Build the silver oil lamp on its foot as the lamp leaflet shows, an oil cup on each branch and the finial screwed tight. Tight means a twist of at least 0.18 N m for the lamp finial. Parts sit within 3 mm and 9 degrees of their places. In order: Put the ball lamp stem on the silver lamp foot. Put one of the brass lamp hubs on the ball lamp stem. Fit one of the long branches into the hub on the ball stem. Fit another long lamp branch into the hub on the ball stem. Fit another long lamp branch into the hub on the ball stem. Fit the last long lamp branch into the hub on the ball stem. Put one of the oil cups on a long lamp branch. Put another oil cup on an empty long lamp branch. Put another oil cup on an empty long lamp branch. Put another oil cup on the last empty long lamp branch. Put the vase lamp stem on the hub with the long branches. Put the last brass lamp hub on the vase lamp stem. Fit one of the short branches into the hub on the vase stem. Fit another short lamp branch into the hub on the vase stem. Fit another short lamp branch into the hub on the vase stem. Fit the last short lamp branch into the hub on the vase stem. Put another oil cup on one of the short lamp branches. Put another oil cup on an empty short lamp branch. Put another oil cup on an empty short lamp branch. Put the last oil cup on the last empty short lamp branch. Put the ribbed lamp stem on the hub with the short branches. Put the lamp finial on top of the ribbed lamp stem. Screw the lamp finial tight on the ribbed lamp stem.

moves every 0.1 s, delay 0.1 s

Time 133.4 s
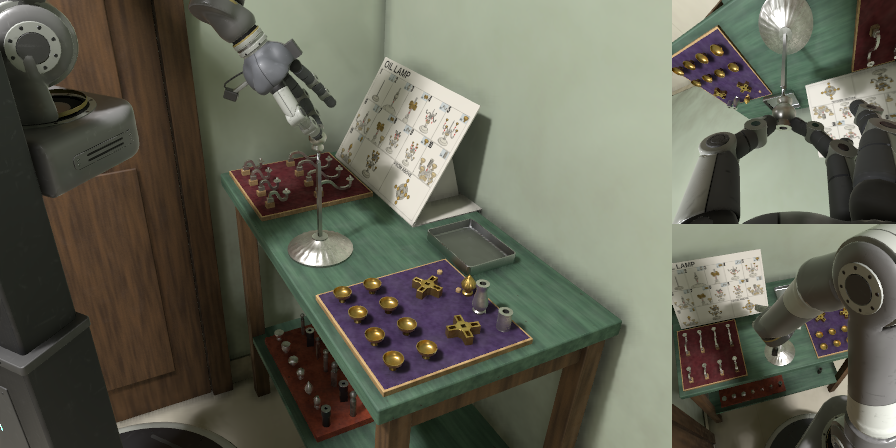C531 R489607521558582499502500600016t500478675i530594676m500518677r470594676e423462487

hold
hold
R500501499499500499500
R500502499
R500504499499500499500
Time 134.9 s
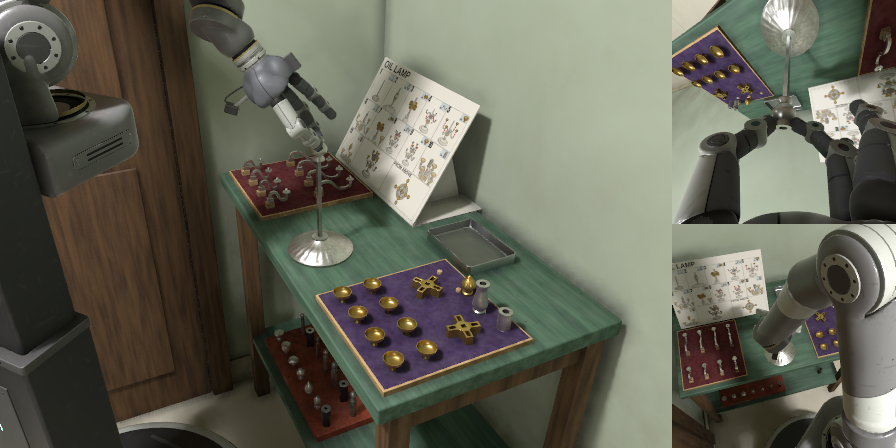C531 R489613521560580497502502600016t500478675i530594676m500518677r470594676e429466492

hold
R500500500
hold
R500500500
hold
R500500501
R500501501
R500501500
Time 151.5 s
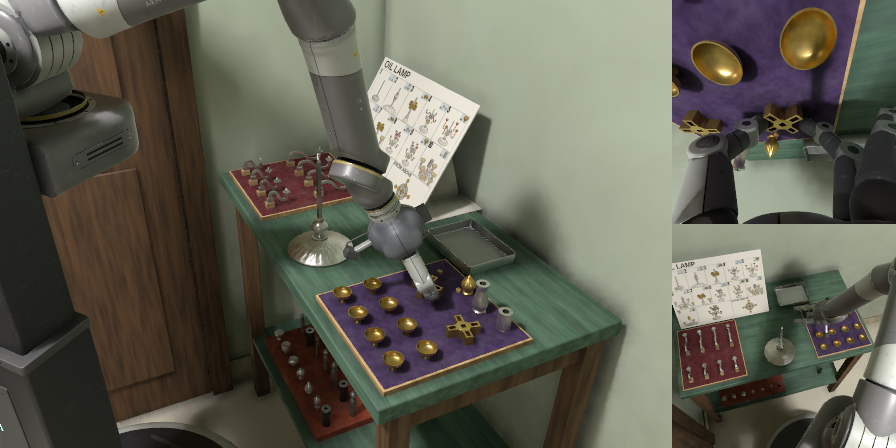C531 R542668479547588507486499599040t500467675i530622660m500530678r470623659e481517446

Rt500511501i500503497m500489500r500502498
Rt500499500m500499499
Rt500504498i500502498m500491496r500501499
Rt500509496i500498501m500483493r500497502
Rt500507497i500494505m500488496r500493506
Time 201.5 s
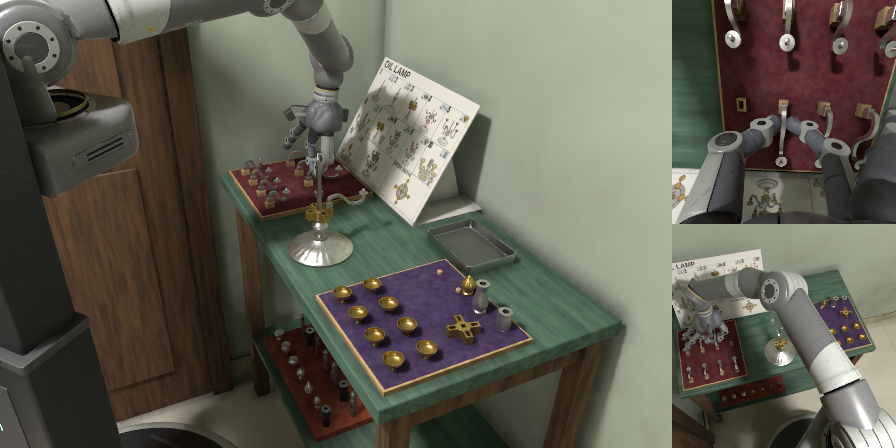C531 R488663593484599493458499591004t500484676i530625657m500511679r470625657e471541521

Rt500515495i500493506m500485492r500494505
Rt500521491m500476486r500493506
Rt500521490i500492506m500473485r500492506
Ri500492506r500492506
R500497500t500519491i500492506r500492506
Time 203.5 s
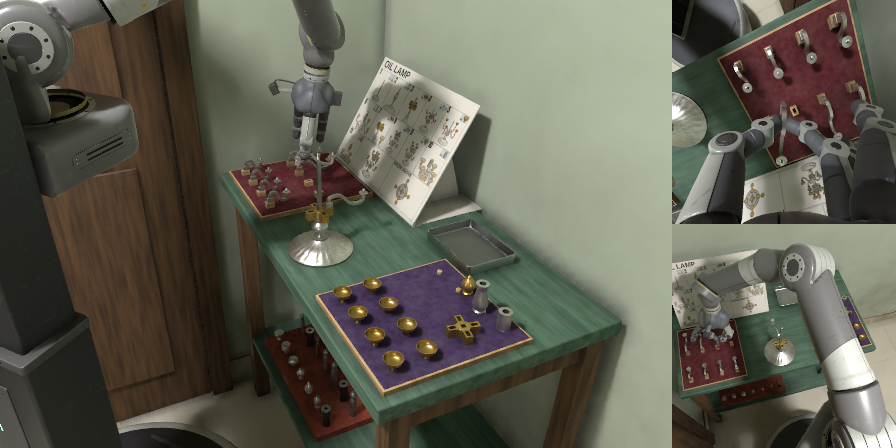C531 R482646584485599502507499600000t500487676i530596676m500510678r470595676e472519508

R493490489500517501500
R492490489500517501500
R493491488500518500500
R493493487500518500500
R493496486500518500500
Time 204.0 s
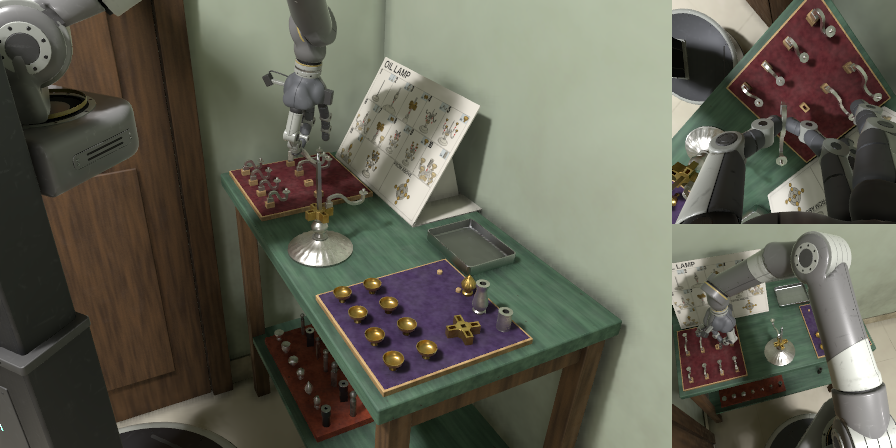C531 R478641578486599507540499592000t500487676i530595676m500510678r470595676e470508502

R493498486499518500500
R493498486499517500500
R493498487500517500500
R492497488500518500500
R492497488499518500500
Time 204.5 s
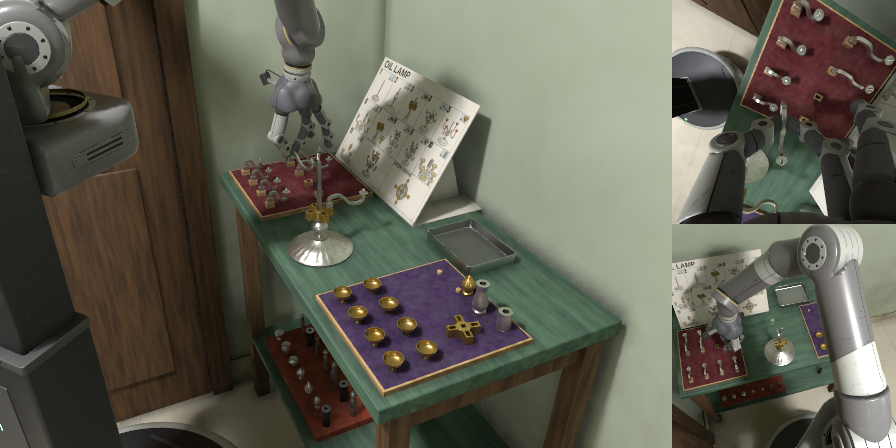C531 R474640571489599511569499572000t500487676i530595676m500510678r470595676e466499499

R492498489499518500500e490487498
R493498488500518500500
R494498487500518500500
R494497487499517500500
R493498488499517500500
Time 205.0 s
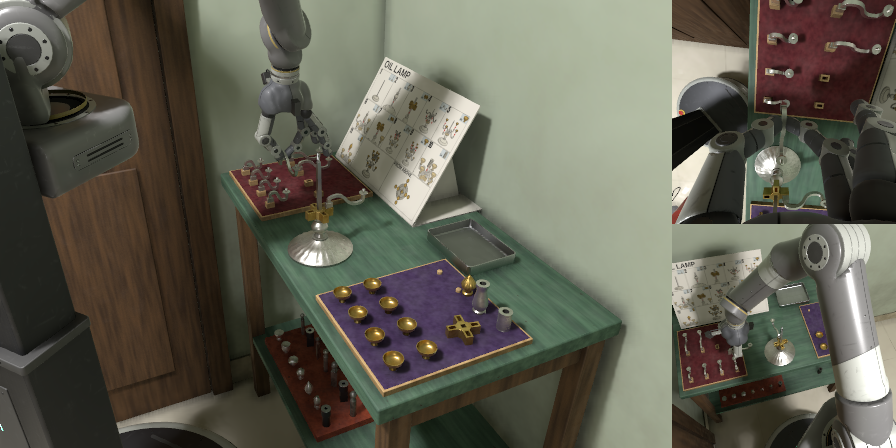C531 R470639564494599514590499544000t500487676i530595676m500510678r470595676e460491499

R493499488500518500500
R493499487500518500500
R492498486499518500500
R493498487499518500500
R494497488500518500500
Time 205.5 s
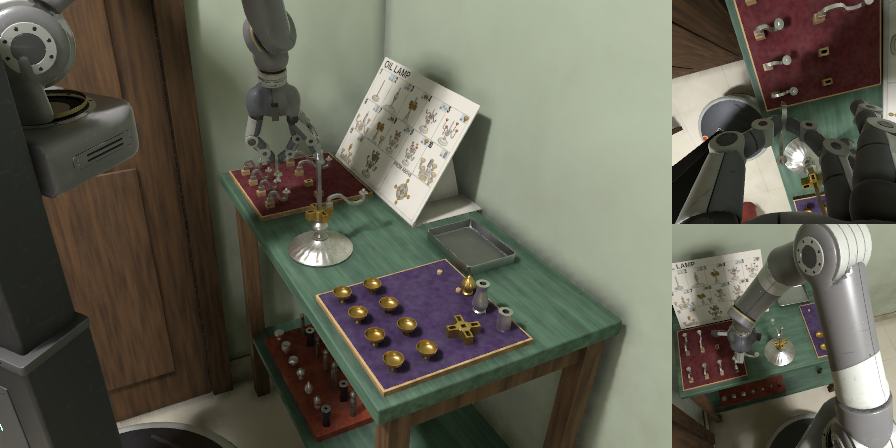C531 R467638557499599514599500511000t500487676i530595676m500510678r470595676e452484501

R496498485499518500500
R498498483499517500500
R499499484500517500500
R499500485499518500500
R499500485499518500500
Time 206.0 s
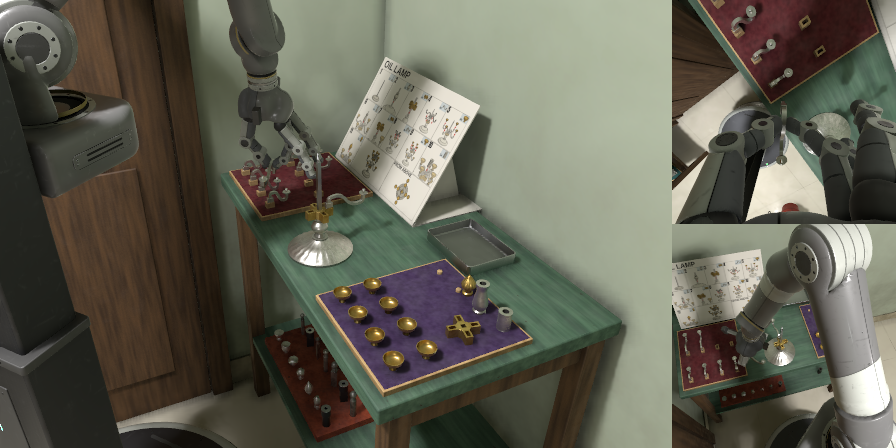C531 R465637549503599513597500476000t500487676i530595676m500510678r470595676e445479502

R499500485500518500500
R500500482499518500500
R501500482499518500500
R500499484499518500500
R499499484499518500500
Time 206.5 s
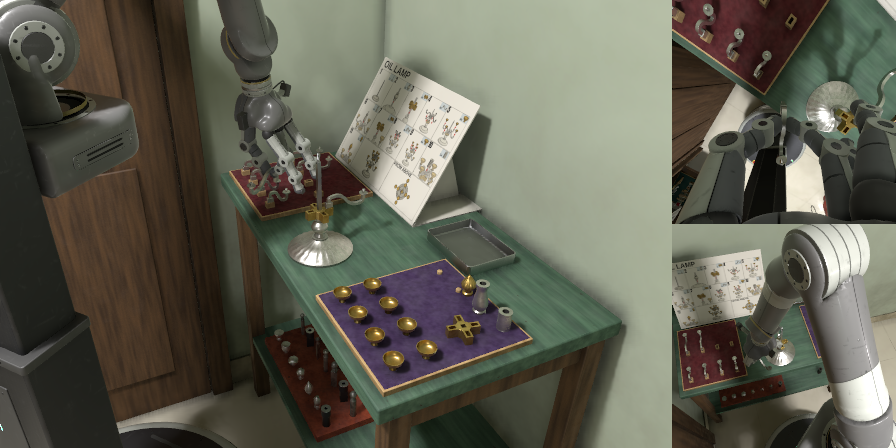C531 R466637540507599511583500444000t500487676i530595676m500510678r470595676e440477504

R498500484500518500500
R499500484500517500500
R499500485499515500500
R500499488499513500500
R500500491500509500500
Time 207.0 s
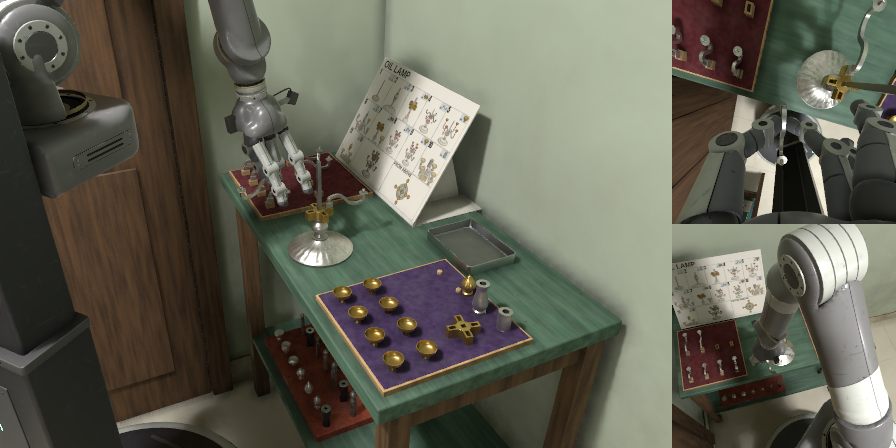C531 R465637532510599507561500421000t500487676i530595676m500510678r470595676e436475505

R500500494500506500500
hold
hold
hold
R500500499
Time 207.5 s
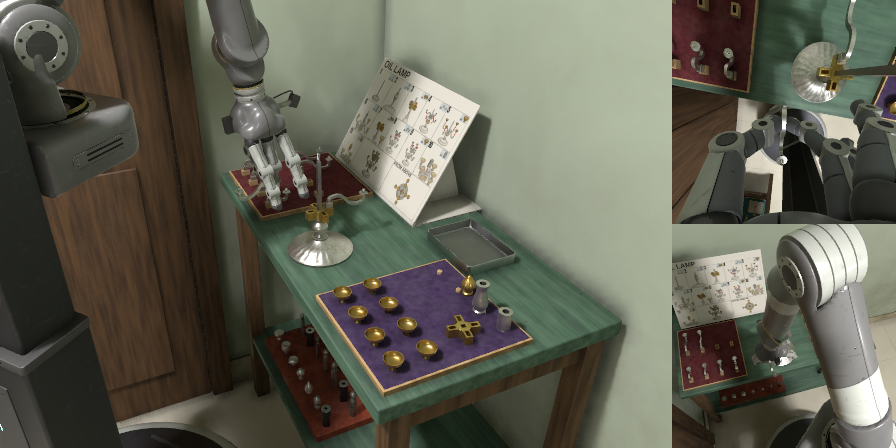C531 R465637530510599506554500416000t500487676i530595676m500510678r470595676e435475505

hold
hold
R502500497499501500500
R504499493
R507499490498502500500
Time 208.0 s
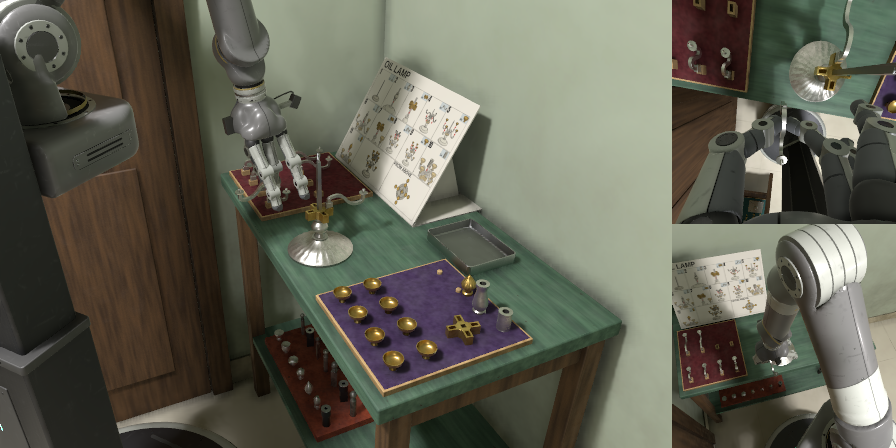C531 R466637528511599505554499416000t500487676i530595676m500510678r470595676e435475506

R510499487497502499500
R511500487497502499500
R512500487497502499500
R513500486497502499500
R512500487498502500500
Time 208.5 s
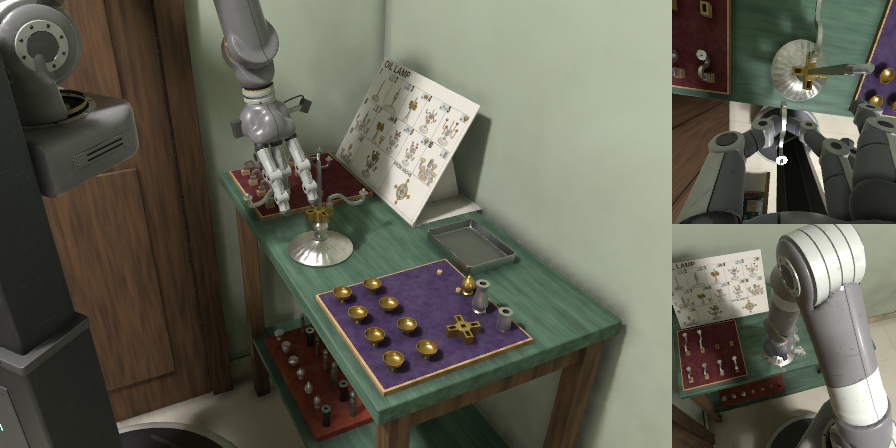C531 R472637520512599500550494414000t500487676i530595676m500510678r470595676e436475506

R513500490
R516501492499501500500
R517502494
R517503495e513504494
R514503498e512505495
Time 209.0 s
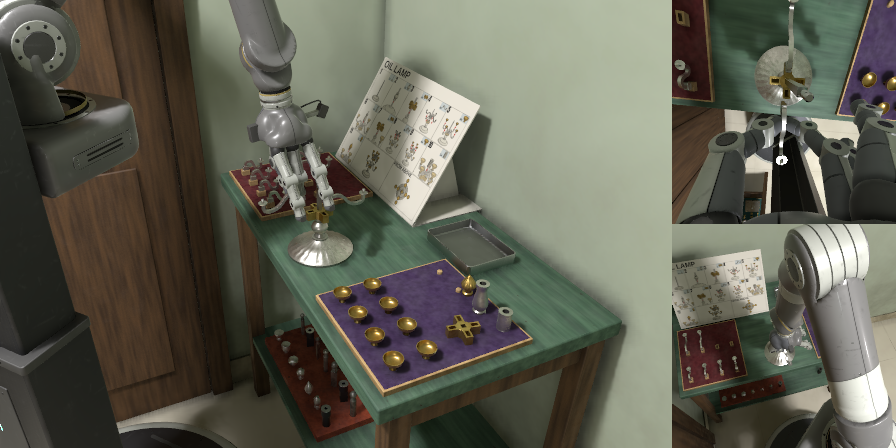C531 R480638516512599498549493413000t500487676i530595676m500510678r470595676e440476504

R511504501
R505505502
R501504501
R499502500500500499500
hold
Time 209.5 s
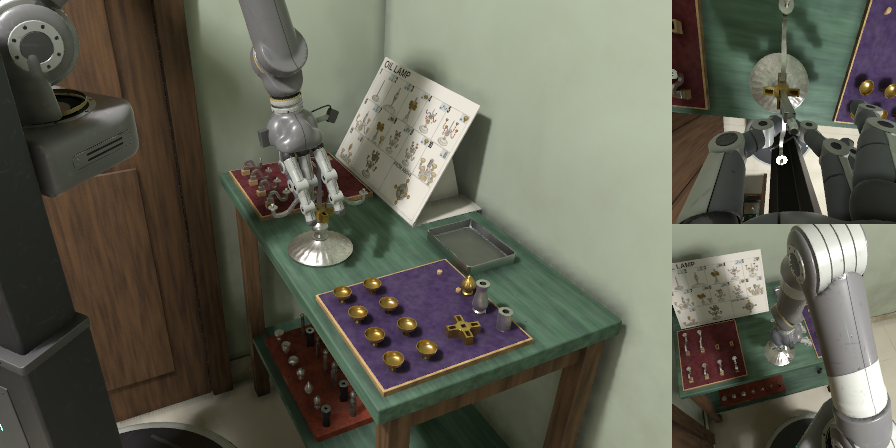C531 R484640517512599498549493413000t500487676i530595676m500510678r470595676e444479503

hold
hold
R499500501
R498500502
R498500502
hold
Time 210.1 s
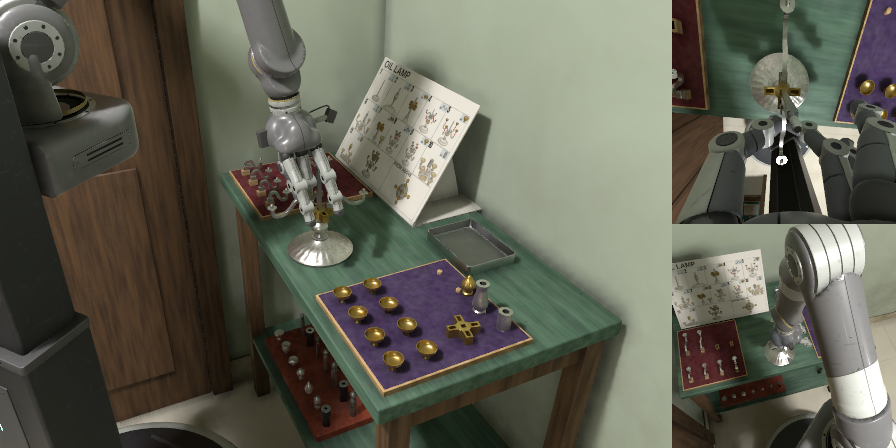C531 R483641517512599498549492413000t500487676i530595676m500510678r470595676e444479504

hold
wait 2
R500500500
R500500499
hold
R500500500
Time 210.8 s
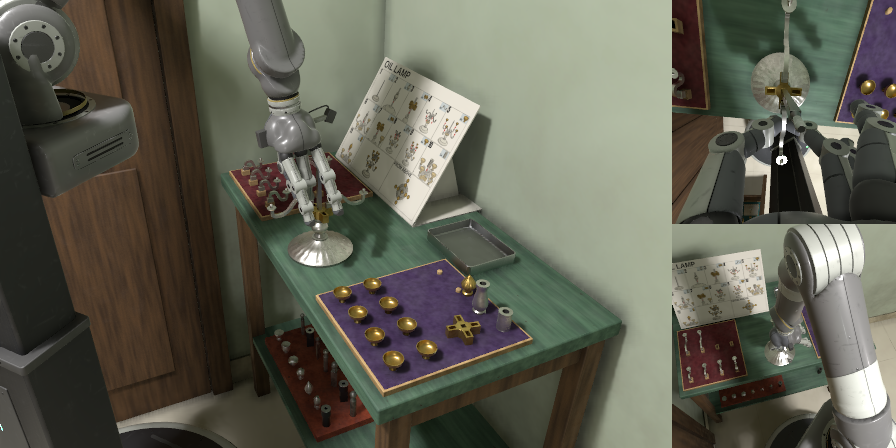C531 R483641517512599498549492413000t500487676i530595676m500510678r470595676e444479504

hold
R500500500
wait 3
R499501500
hold
R500502500
R500502500
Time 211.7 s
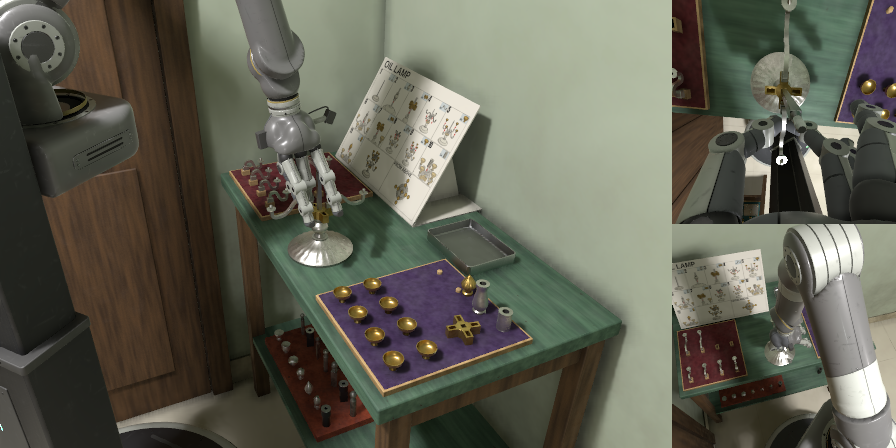C531 R483641517512599498549492413000t500487676i530595676m500510678r470595676e444480505

R499501499
hold
R499500500
hold
hold
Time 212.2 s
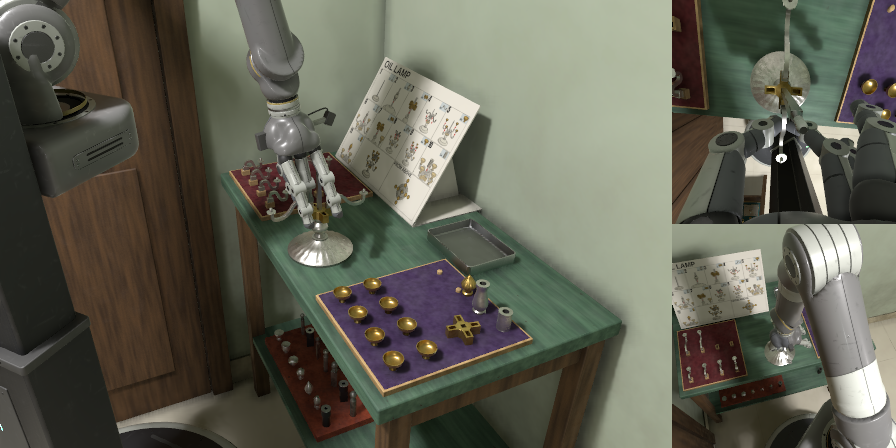C531 R483642517512599498549492413000t500487676i530595676m500510678r470595676e444480505

R500501500
hold
hold
hold
hold
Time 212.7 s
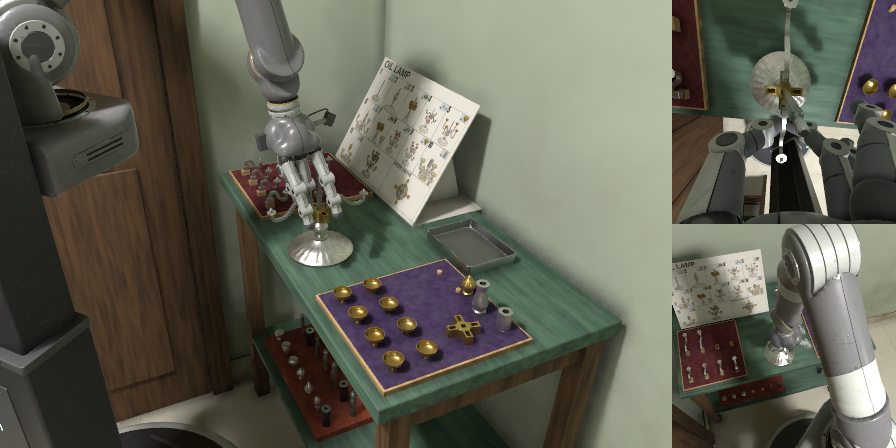C531 R483642517512599498549492413000t500487676i530595676m500510678r470595676e444480505

hold
R501500500
R501501500
R501502500
R500502500
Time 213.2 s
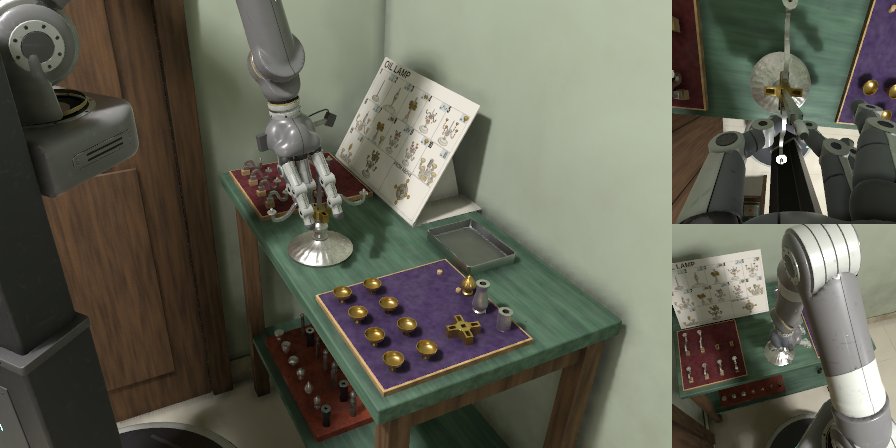C531 R483643517512599498549492413000t500487676i530595676m500510678r470595676e445481505

R500502500
R500503500
R501503500
R501502500
R500502500
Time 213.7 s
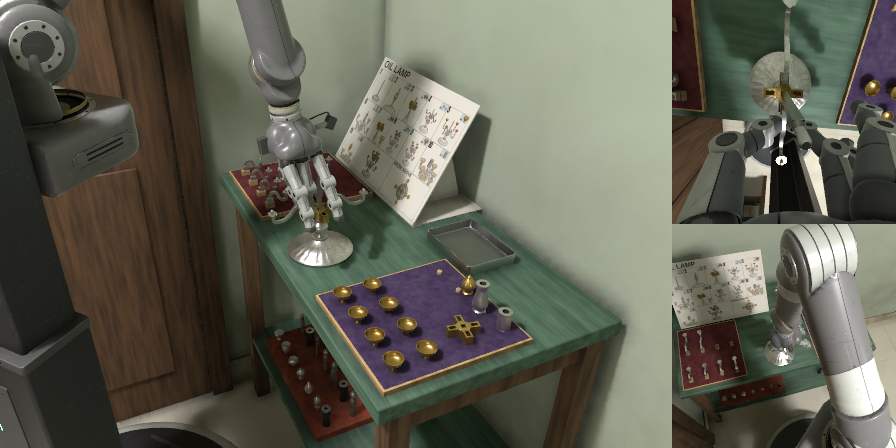C531 R483644517512599498549492413000t500487676i530595676m500510678r470595676e446482506

hold
R500501500
R500501500
R500502500
Rm500472485
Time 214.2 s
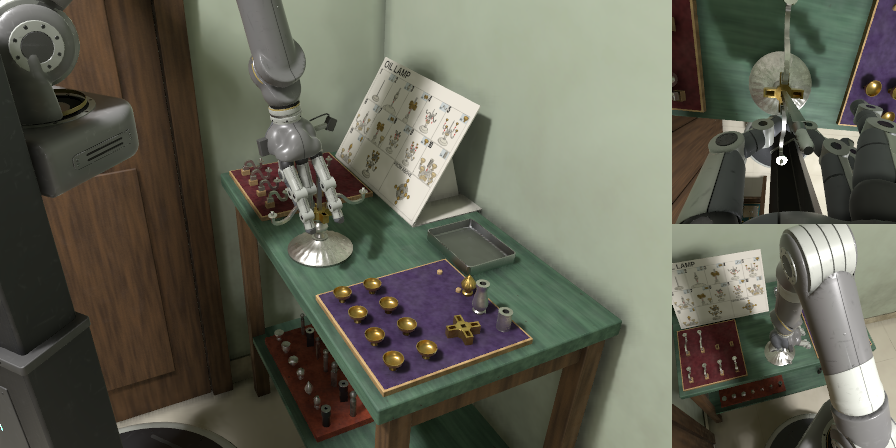C531 R483645517512599498549492413000t500487676i530595676m500510678r470595676e446482506

hold
R500500500
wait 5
Rt500515494m500477488
Rt500506498m500491496
Rt500499500m500501500
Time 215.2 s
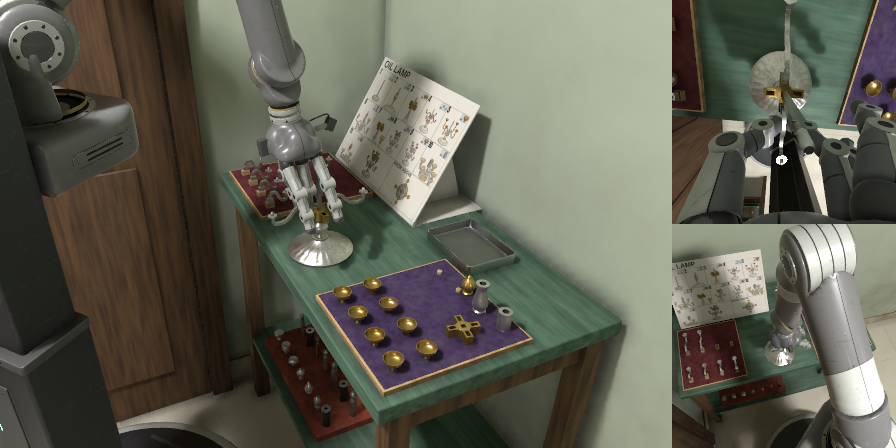C531 R483645517512599498549492413000t500487676i530595676m500510678r470595676e446482506

Rt500498500m500502500
Rt500497500m500502500
Rt500496500m500503500
Rt500488500i500513493m500511500r500513493
Rt500490500i500520488r500517491
Rt500493500i500520487m500507500r500517490
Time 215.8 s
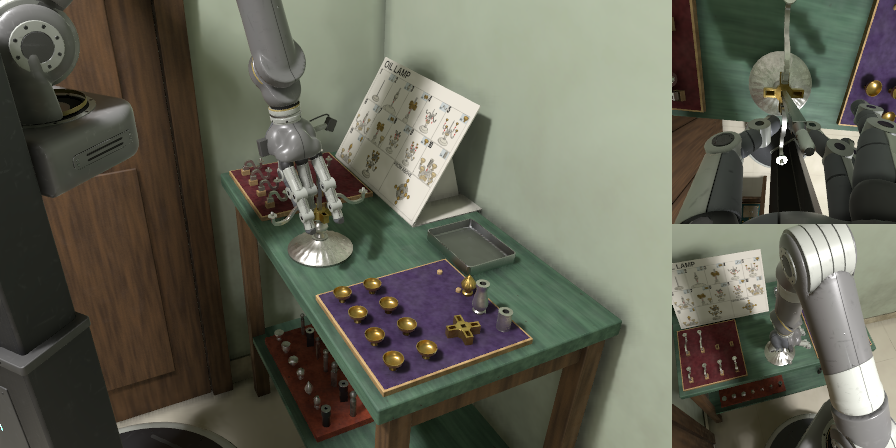C531 R483645517512599498549492413012t500481676i530598675m500516678r470598675e446483506

Ri500515489r500515490
Ri500510492r500513490
Ri500507494
Rr500505496
hold
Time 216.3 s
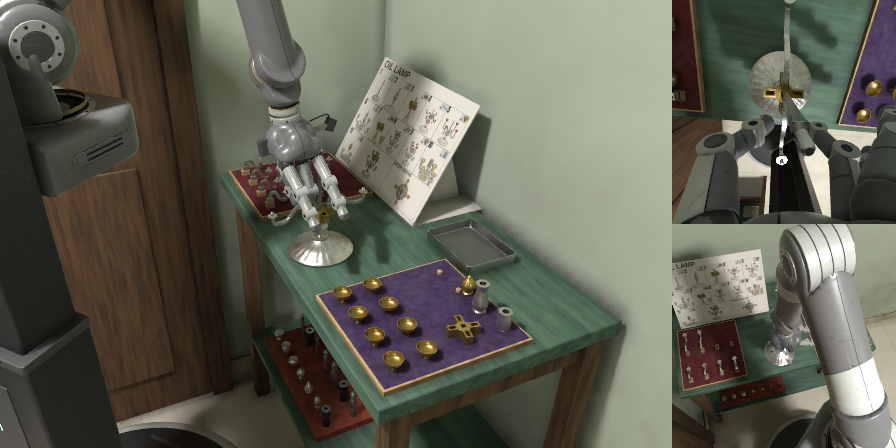C531 R483645517512599498549492413026t500474676i530622659m500523678r470622659e446483507

Ri500501499r500501499
R500499500
R500491500
R498481501
R489472503502498501500
R479466505503496502500
